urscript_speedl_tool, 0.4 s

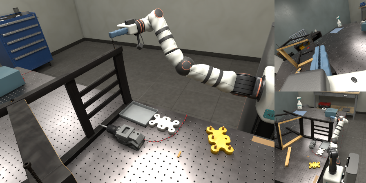R -133 237 805, -84 2 -54, -53 15 84, 3. Camera 627, -5 56 82, 100 10 0

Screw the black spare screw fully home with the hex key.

speedl(in_tool([-0.001, -0.001, 0.006, -0.23, -0.21, 0.02]), a=5)
rq_move(255)
